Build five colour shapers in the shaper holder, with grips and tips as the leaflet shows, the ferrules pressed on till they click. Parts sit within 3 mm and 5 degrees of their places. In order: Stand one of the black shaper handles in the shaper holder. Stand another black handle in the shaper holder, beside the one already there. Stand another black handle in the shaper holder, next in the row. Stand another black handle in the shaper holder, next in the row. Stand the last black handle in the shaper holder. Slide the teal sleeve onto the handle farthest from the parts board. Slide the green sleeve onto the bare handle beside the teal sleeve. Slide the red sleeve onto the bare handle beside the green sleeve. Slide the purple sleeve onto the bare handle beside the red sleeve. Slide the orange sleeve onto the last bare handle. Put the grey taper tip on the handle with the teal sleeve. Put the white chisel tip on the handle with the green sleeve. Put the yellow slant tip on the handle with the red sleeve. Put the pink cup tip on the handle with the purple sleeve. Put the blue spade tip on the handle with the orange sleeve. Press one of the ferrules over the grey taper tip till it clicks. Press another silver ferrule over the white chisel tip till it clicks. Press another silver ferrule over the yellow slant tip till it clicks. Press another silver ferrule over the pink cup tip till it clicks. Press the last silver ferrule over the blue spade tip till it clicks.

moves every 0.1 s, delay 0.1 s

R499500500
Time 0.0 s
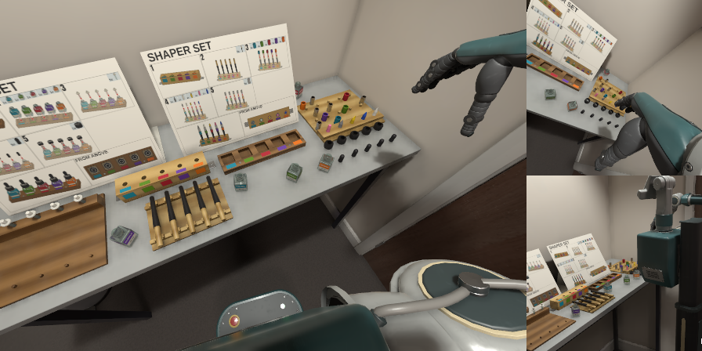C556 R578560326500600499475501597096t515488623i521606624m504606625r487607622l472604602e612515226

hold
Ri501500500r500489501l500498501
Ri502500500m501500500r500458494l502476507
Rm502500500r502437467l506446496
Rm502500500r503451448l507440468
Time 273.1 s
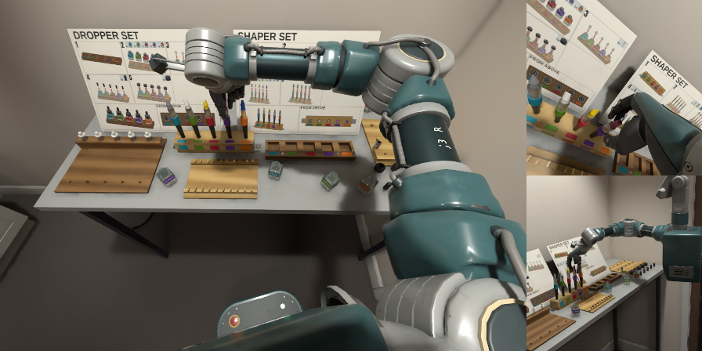C556 R474594367498600503510497599028t515525625i524568626m507569626r490541561l478540555e555548328

R501466499r500499503l500501503e501482498
R509473498r500500502l500500502
R518480498m499500500
R533488498r500501501
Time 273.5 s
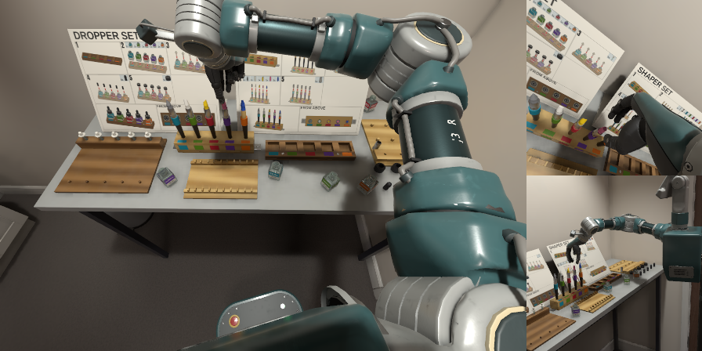C556 R475581367498600503510497599028t515525625i524569626m507569626r490539565l478540559e556541327

R546492498499500500500r500501501
R554497497
R557501496499500499500e551503478
R557505497
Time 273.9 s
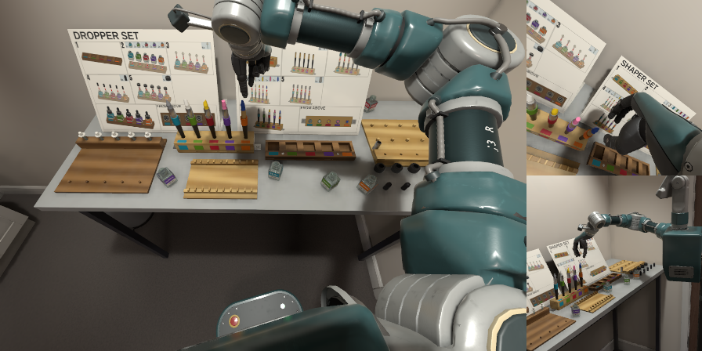C556 R492577367498600502510498599028t515525625i524569626m506569626r490540566l478539560e571541323

R557507497
R557509497
R558511497
R557512497
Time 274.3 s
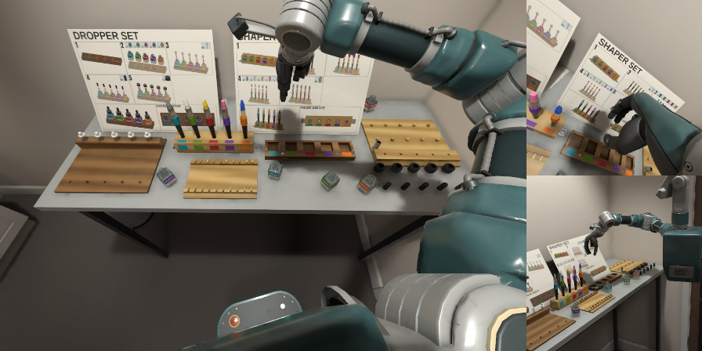C556 R515580366498600502510498599028t515525625i524569626m506569626r490540566l478539560e591545311

R556514497499500499500
R555516497
R555518497
R555520497
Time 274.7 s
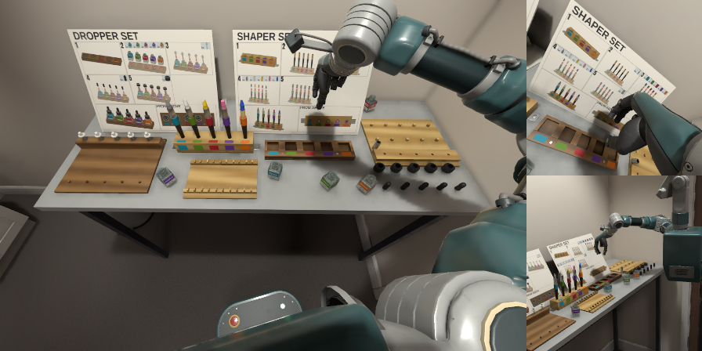C556 R538586365499600501510499599028t515525625i524569626m506569626r490540566l478539560e606549296

R554522497
R552524497
R551526497500500499500
R550529497
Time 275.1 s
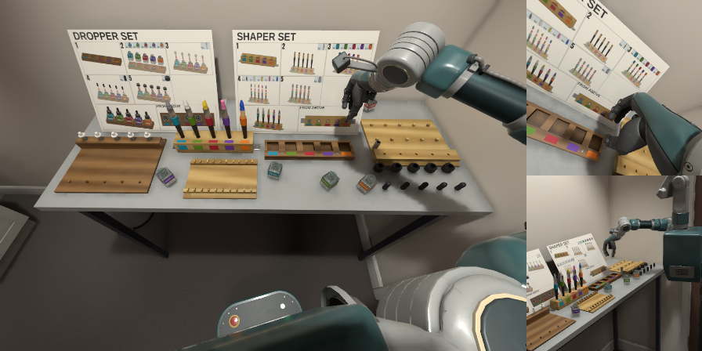C556 R560595365499600500510500600028t515525625i524569626m506569626r490540566l478539560e616552280

R549532497
R546533497
R542533497
R532528497
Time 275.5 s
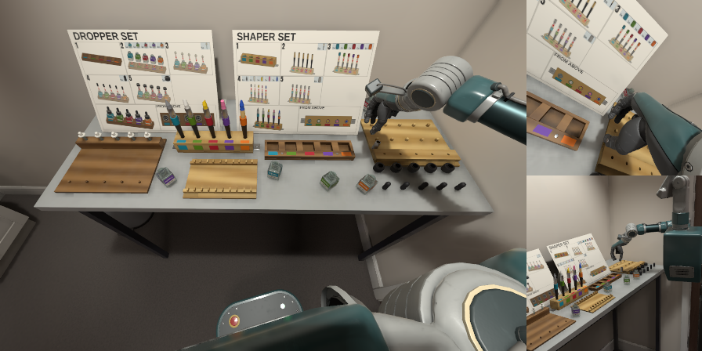C556 R580608364499600500510500600028t515525625i524569626m506569626r490540566l478539560e620552268

R522520498
R510510498500500499500
hold
R499499499
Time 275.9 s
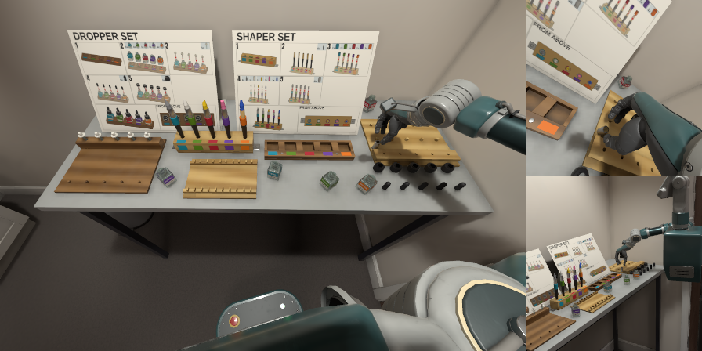C556 R590617364499600500510500599028t515525625i524569626m506569626r490540566l478539560e621552264

R499499499500500500500
hold
hold
R499506499t500503500i499497500m500497500
R499514499t501507499i499496499m500497499l501500499
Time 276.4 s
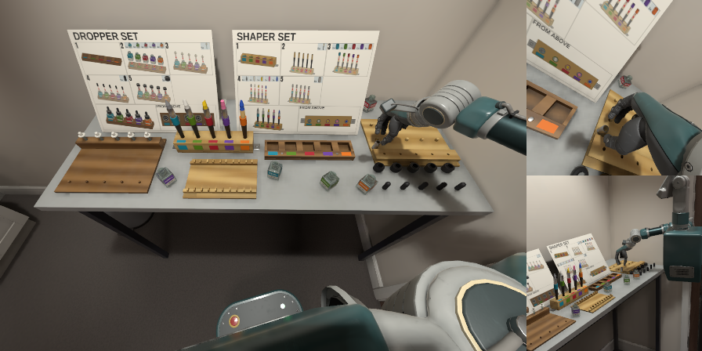C556 R590617364500600500510500600028t515525625i524569626m506569626r490540566l478539560e621552264

R499517499t500504500i500497500m500497500l501500500
R499515499t500503499i500498499m500498499
R499511499t500507498i500496499m500496499r500500499l500500499
R499508499t500502500i500499500m500499500r500499500l500499500
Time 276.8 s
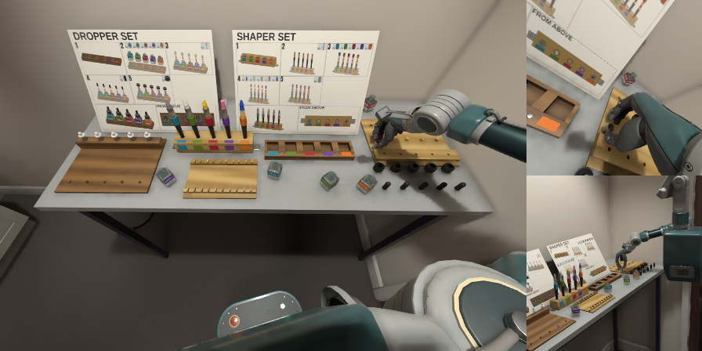C556 R590623364500600500510500600019t515531624i524565625m506565625r490540566l479539560e620552266

R499505499t500505499i500498500m500498500r500500499l500500499
Rt501509497i499496499m500496498r500500497l500500497
Rt500496500i500500501m501500500r500500501l500500501
Rt500496501i500502500
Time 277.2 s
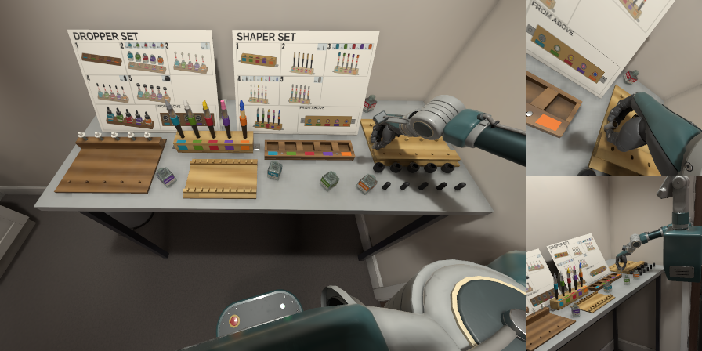C556 R590625364500600500510500599011t515536623i523562625m506562624r490540564l479539558e620553266

Rt500502500i500499499m500499500r500501501l500500501
Rt501509498i499496499m499496499r500500497l501500497
Rt501512497i499494499m499494498r500500497
R500498499t501510497r500500497l501501497
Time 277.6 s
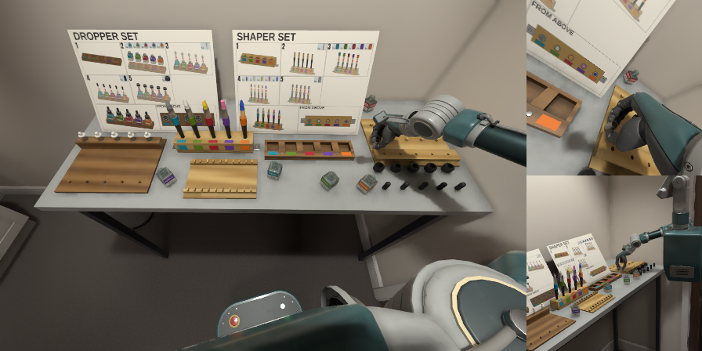C556 R590625364500600500510500600011t516536623i523562625m506562625r490540565l479539558e620553267

R499490499i500494498m500494498r500500497l501500497
R497480499t500509497r500500497l500500498
R490471499t500510497i499494498r500500497l500500498
R482467499r500501497l500500498
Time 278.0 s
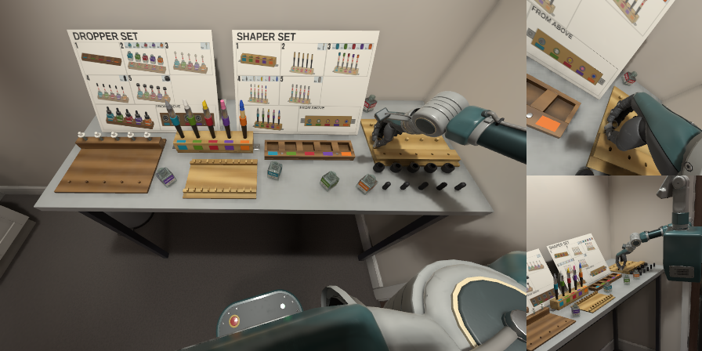C556 R590622364500600500510500600009t516537623i524561625m506561624r490540561l479539555e620552265

R470464500
R460463501r500501498l500501498
R453464502
R451466501
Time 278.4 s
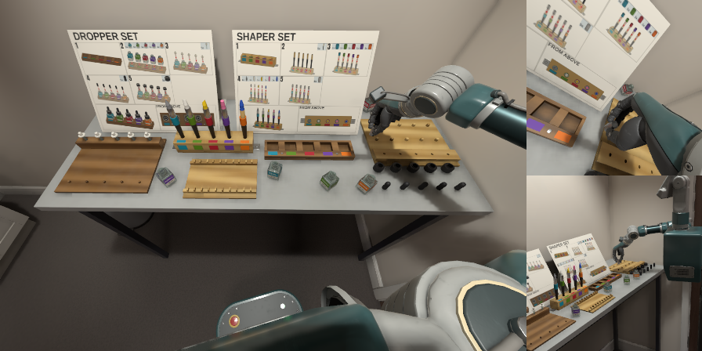C556 R579608364500600500510500600009t515537623i523561625m506561625r491541558l479540552e620552268

R449469501r499501499l500501499
R448471501
R447473501
R447474501r500502499l500501500
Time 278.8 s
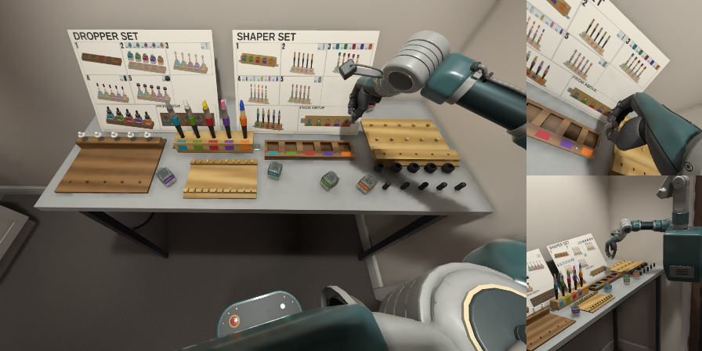C556 R559595365500600500510500599009t515537623i523561625m506561625r490542556l478541551e615553281

R446475501
R445477501
R445479501
R444481501
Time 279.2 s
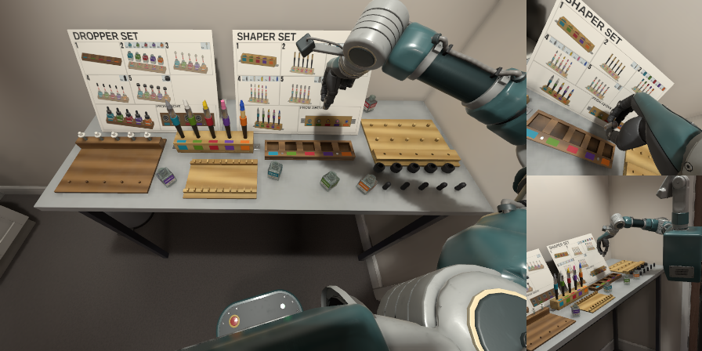C556 R538585366500600500510500600009t515537623i523561625m506561625r490543556l478542551e605553297

R444482501
R443484501
R442487501e461461526
R442490501e458460523
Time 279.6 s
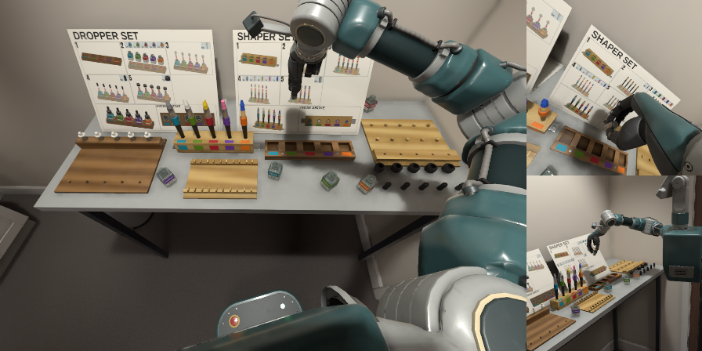C556 R516578367500600500510500599009t515537623i523561625m506561625r490543556l478542551e589551313

R445492501e457475521
R447499500e456497521
R457501501500500501500e464498515
R469502500e475498509
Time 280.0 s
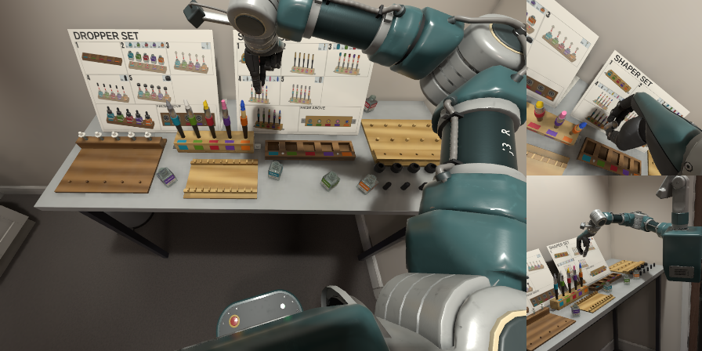C556 R494576368501600500510500599009t515537623i523561625m506561625r490543556l478542551e571540323

R484501499e488499504
hold
hold
hold
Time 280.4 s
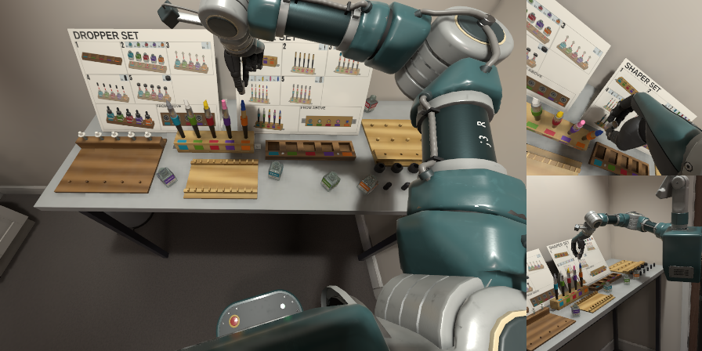C556 R486576368500600500510500599009t515537623i523561625m506561625r490543556l478542551e565539325

hold
R499507496503500501500
R499514493506500502500
R499518494
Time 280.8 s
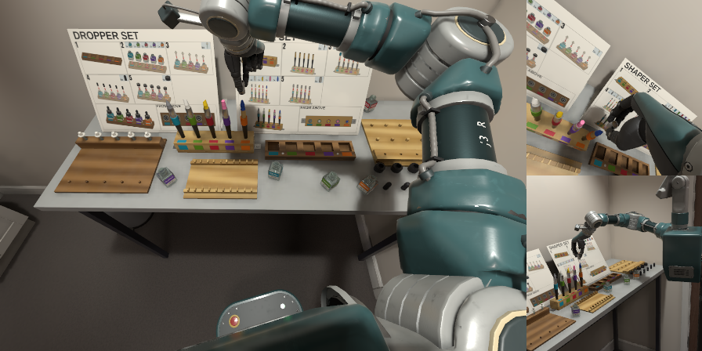C556 R486577367499600501510499599009t515537623i523561625m506561625r490543556l478542551e565540325

R499518497
R499519499
R499521499
R499520499
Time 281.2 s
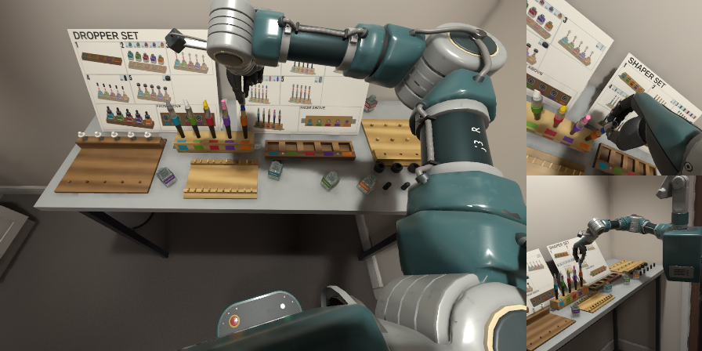C556 R486585367498600505510495599009t515537623i523561625m506561625r490543556l478542551e566544325

R499519498
R500516498
R500514498
R500511499
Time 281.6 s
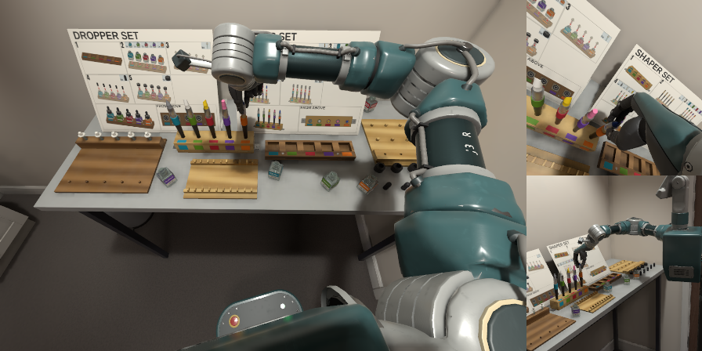C556 R485593366498600505510495599009t515537623i523561625m506561625r490543556l478542551e567548325

R499509499e500502500
R499506499
hold
hold
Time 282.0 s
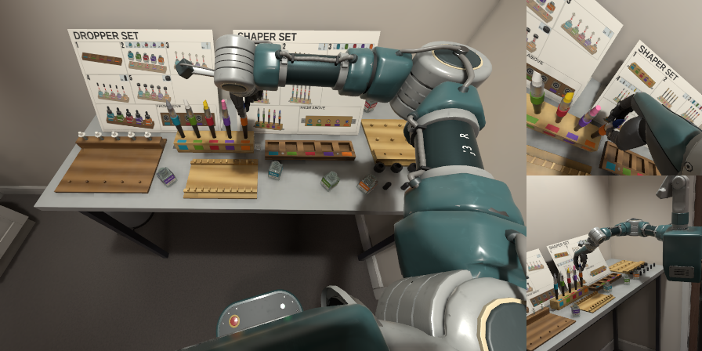C556 R485596367498600506510495599008t515537623i523560624m506561624r490543556l478542551e567549325

R500500499
R500497498
R499494498
R499492499
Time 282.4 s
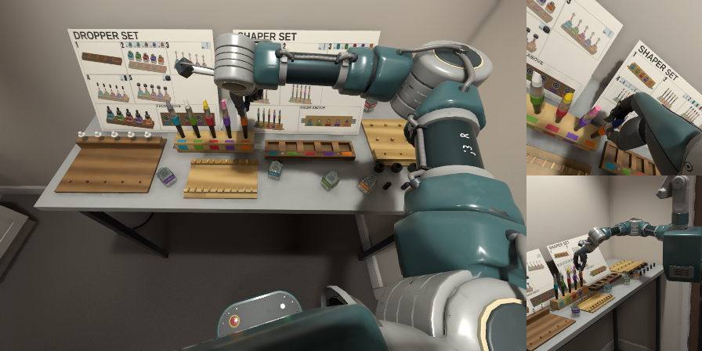C556 R486595367498600505510495599009t515537623i523560624m506561624r490543556l478542551e567549325

R499493499
hold
hold
hold
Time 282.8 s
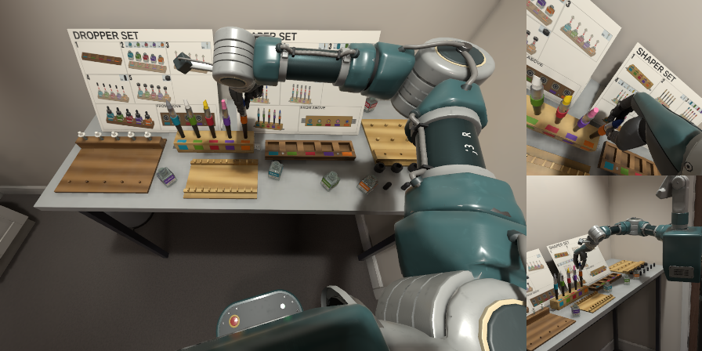C556 R486593367498600505510495599009t515537623i523560624m506561624r490543556l478542551e567548325

R499503499500501500500
R499506498500502500500t500508497i499496499m500497499
R499506498t500503499i500498500m500499500
Rt500499500i500501500m500501500
Rt500499500i500501500m500501500
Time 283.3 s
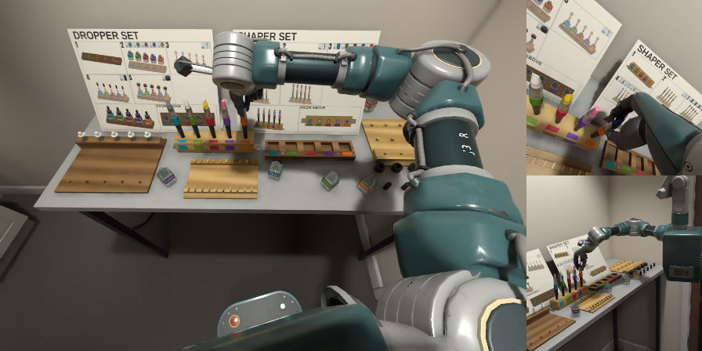C556 R485595366498600505512495599010t515536623i523561625m506561625r490543556l478542551e566549325

Rt500498500i500502500m500502500
R499500499500501500500t500498500i500503500m500502500
Rt500493500i500506500m500505500r500499501l500499501
Rt500493500r500499502l500500503
R500497499t500494500i500502500r500498506l500499504
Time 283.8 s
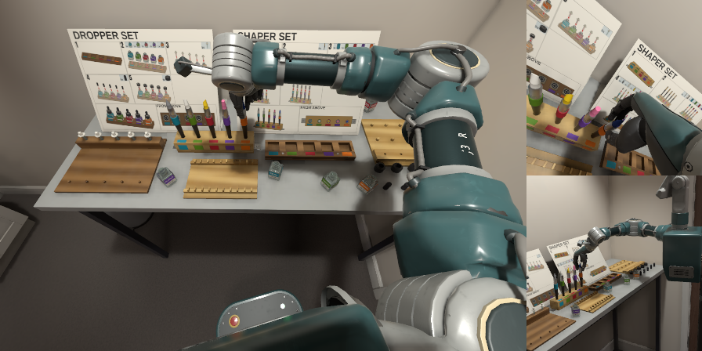C556 R485595366498600505513496599021t515530624i523566625m506566625r490543556l478542551e566549325

R500487499i500501500r500499504l501498506
R499475499t500496501i500503501m500503501r500499507
R499467498501499500500t500491501i500508501m500509501r500499505l500500502e499484499
R499465497t500486500i500513500m500514500r500499503l500500502e501481498
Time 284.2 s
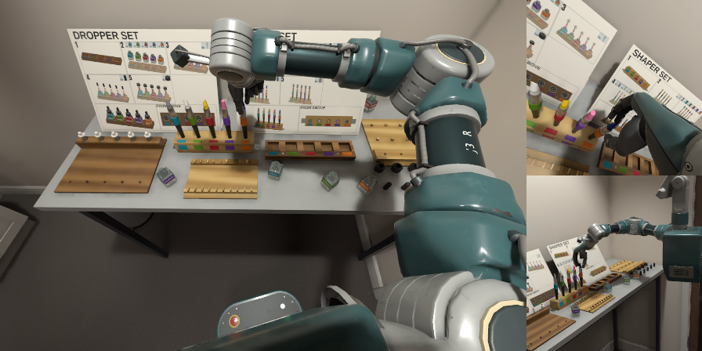C556 R485589367498600505513495599030t515525624i524570625m506569625r490541564l478540558e566547325

R503464492499498499500t500486500i500513500m500513500r500500501
R505465486499497499500r500500501
R508465478499497499500l501499501
R510465475499497500500
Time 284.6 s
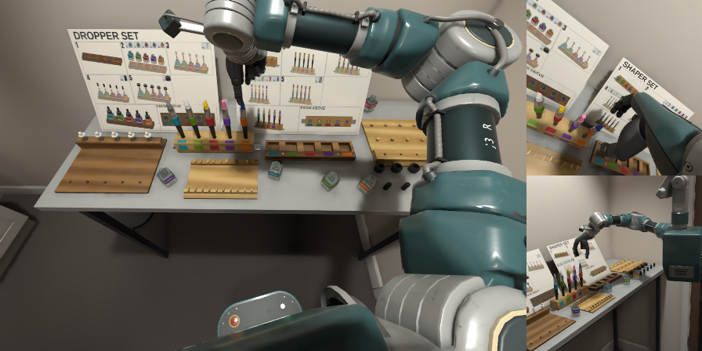C556 R487575363498600505509496599059t515510624i524584626m506584626r490540566l478540559e567540324

R509471477498497500500
R506480483
R502490491499499499500
R500496496
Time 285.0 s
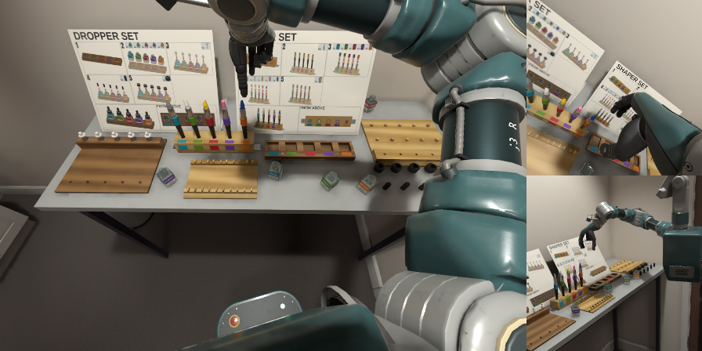C556 R490565355498600503506497600060t515509624i524584626m506584626r490540566l479539560e571535322

hold
hold
hold
hold
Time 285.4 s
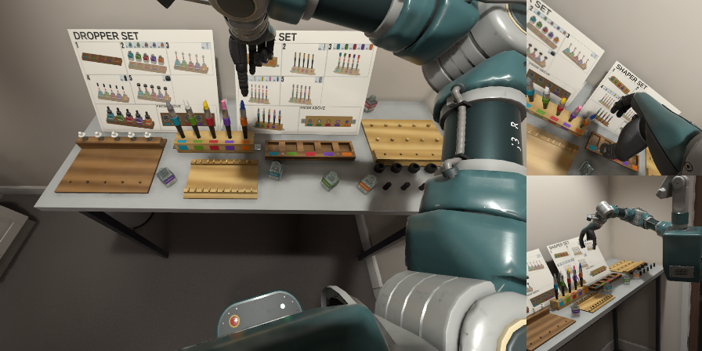C556 R491564355499600502506498600060t515509624i524584626m506584626r490540566l479539560e571535322

hold
hold
hold
hold
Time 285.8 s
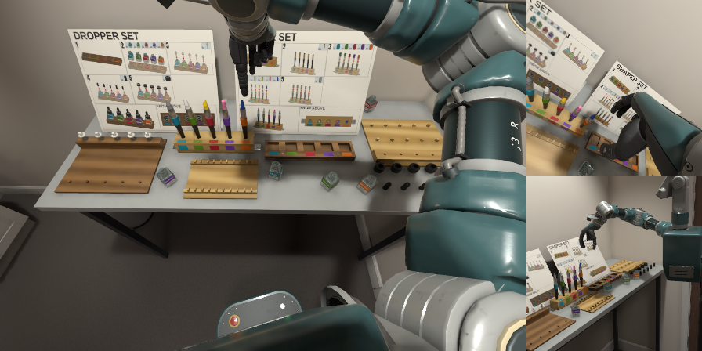C556 R491565355499600502506498600060t515509624i524584626m506584626r490540566l479539560e571535322

done
